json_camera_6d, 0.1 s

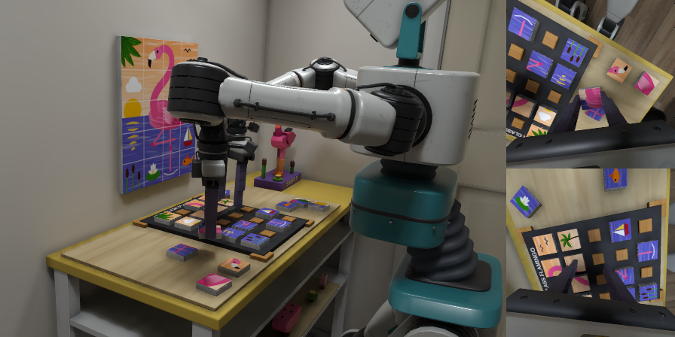R -66 82 1252, -8 97 22, 68 21 -70, 64. L -99 137 1031, -6 97 23, 14 24 -96, 48. Base. Camera 455, 6 -97 -24
{"right": {"position": [-0.066, 0.082, 1.252], "rotation": [0.730, -0.090, 0.677, 0.678, 0.214, -0.703], "gripper": 0.064}, "left": {"position": [-0.099, 0.137, 1.031], "rotation": [0.989, 0.022, 0.147, 0.138, 0.240, -0.961], "gripper": 0.048}, "base": [0.000, 0.000, 0.000]}

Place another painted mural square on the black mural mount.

{"right": {"position": [-0.049, 0.079, 1.261], "rotation": [0.787, -0.077, 0.612, 0.612, 0.219, -0.760], "gripper": 0.064}, "left": {"position": [-0.097, 0.133, 1.040], "rotation": [0.955, -0.017, 0.296, 0.291, 0.240, -0.926], "gripper": 0.046}, "base": [0.000, 0.000, 0.000]}
